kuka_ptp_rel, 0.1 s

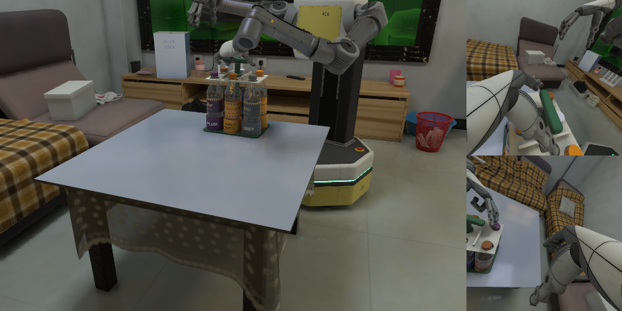R joints 60 87 -28 137 81 -91 67, 528 -319 901, -1 0 -100, 100 -4 -1, 99, tips 9 -6 134, 25 109 135, 7 108 135, -11 109 131. L joints 68 22 -34 73 111 -86 6, 608 -70 777, -72 -26 -64, -34 94 0, 104, tips 8 15 131, 26 -123 130, 7 -126 134, -11 -46 60. Torso joints 423. Base. Camera 1716 892 1022, -68 -61 -40, -66 75 0

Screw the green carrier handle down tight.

R: GRIP(99.3)
L: PTP_REL {A1 0.82, A2 0.81, A3 0.24, A4 1.08, A5 -0.54, A6 0.54, A7 1.71}
